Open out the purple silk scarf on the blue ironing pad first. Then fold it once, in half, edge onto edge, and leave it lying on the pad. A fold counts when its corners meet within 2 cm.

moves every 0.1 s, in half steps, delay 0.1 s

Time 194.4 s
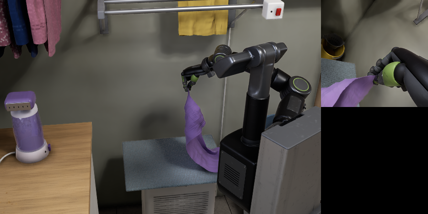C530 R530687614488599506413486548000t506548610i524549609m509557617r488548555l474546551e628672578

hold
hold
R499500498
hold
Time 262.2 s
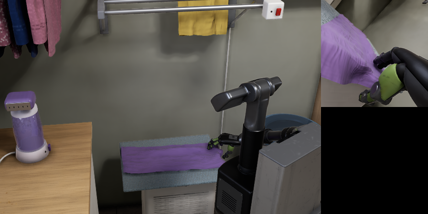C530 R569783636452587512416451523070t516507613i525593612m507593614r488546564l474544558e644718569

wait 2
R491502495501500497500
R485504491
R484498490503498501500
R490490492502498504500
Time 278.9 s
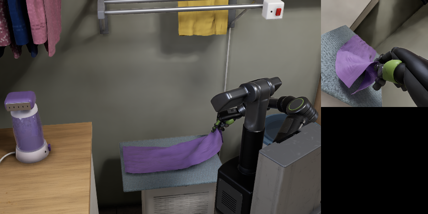C530 R570751632469595499405469497000t520570601i524584613m503534605r488548555l474546551e634689570

R527444506500494491500
R524438505501492488500
R513432505502490484500
R495434504502488484500
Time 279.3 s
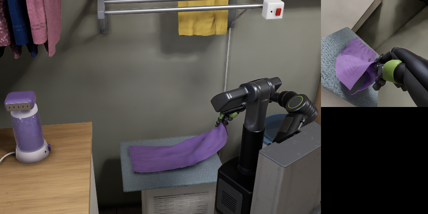C530 R574741633475597499403475493000t520570601i524584613m503534605r488548555l474546551e633685568

R465452500500490489500
R441476496499494494500
R429490493500498496500
R427494493501498497500
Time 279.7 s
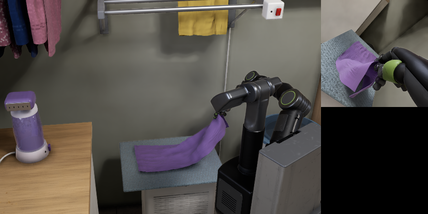C530 R569732633483599498402483487000t520570601i524584613m503534605r488548555l474546551e625680570

R427494493501498497500
R427496493
R436496494502498499500
R447496493
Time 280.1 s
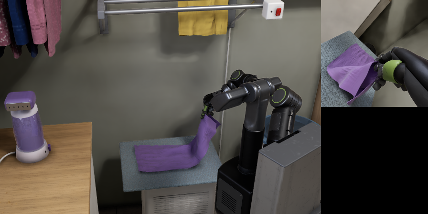C530 R556731632485599498402485486000t520570601i524584613m503534605r488548555l474546551e617678572

R468496497
R488498497500500500500
hold
hold
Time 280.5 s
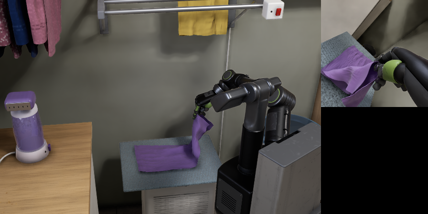C530 R547731632486599498402486485000t520570601i524584613m503534605r488548555l474546551e613678573

hold
hold
hold
hold
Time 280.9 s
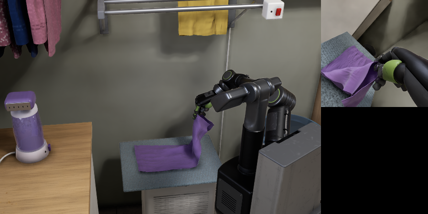C530 R547731632486599498402486485000t520570601i524584613m503534605r488548555l474546551e613678573

hold
hold
hold
hold
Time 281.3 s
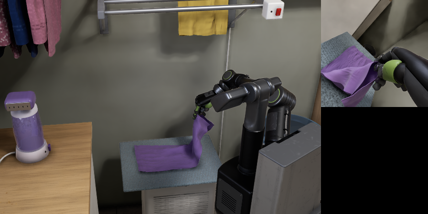C530 R547731632486599498402486485000t520570601i524584613m503534605r488548555l474546551e613678573

hold
hold
R497498497
R482500499500494500500
R464504499501490497500
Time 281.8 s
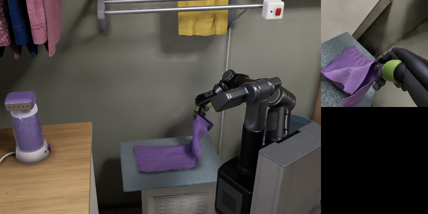C530 R547731632486599498402486485000t520570601i524584613m503534605r488548555l474546551e613678573

R449508499501486497500
R440510498501484497500
R436510498501482497500
R436510498501482497500
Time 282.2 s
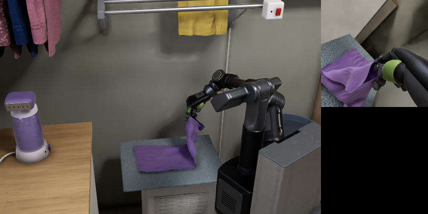C530 R537733632488599497404487474000t520570601i524584613m503534605r488548555l474546551e604680577

R436510498502482499500
R438510499502482499500
R442508498502484499500
R454506496501486497500
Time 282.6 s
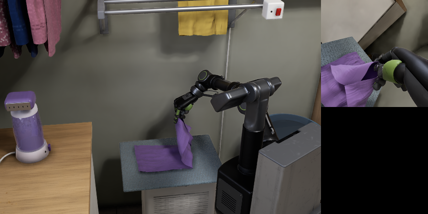C530 R525735632490599496408489463000t520570601i525584613m503534605r488548555l474546551e590688580

R474504496
hold
hold
hold
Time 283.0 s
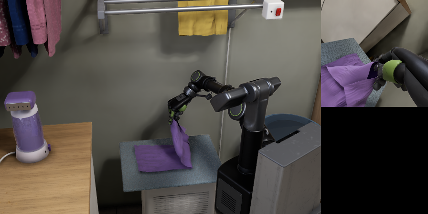C530 R519736631491599496410490458000t520570601i525584613m503534605r488548555l474546551e582694581

hold
hold
hold
hold
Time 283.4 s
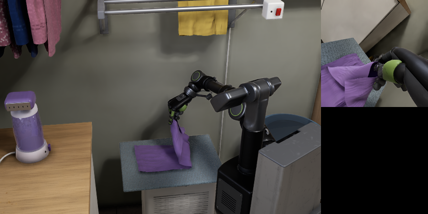C530 R519736631491599496410490458000t520570601i525584613m503534605r488548555l474546551e582694581

R499498498
hold
hold
hold
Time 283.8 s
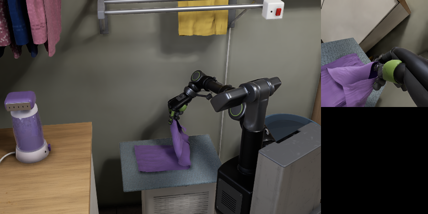C530 R519736631491599496410490458000t520570601i525584613m503534605r488548555l474546551e582694581

hold
hold
hold
hold
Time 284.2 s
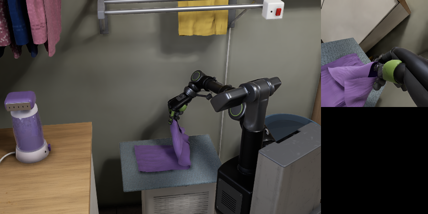C530 R519736631491599496410490458000t520570601i525584613m503534605r488548555l474546551e582694581

hold
hold
hold
hold
R517492494500508500500
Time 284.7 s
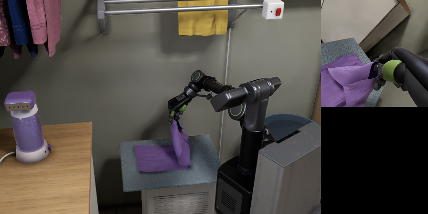C530 R519736631491599496410490458000t520570601i525584613m503534605r488548555l474546551e582694581

R536488493502516499500
R555482486501524497500
R562484483501528497500
R563486480501530497500e575436462
